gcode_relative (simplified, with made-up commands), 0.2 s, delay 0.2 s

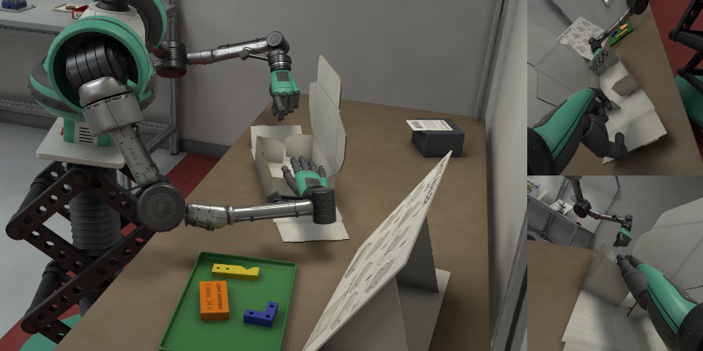R 463 -97 11, -13 58 -80, 5 81 58, 29, tips 50 105 75, 27 143 97, 5 153 102, -18 145 98, -40 124 85. L 440 247 81, 1 -11 -99, -12 99 -11, 31, tips 17 -15 107, 16 -79 108, 6 -44 74, -10 -40 66, -21 -39 60. Base. Camera 294 -1463 748, 6 90 -44, 100 -5 4

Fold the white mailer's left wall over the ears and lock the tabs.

T1 G91 G1 X0.0 Y0.0 Z0.0 A0.0 B0.0 C0.0 S30.0
T1 M100 (little) -0.3 0.7 -1.4
T2 G91 G1 X-2.1 Y14.4 Z-23.9 A0.0 B0.0 C0.0 S30.9
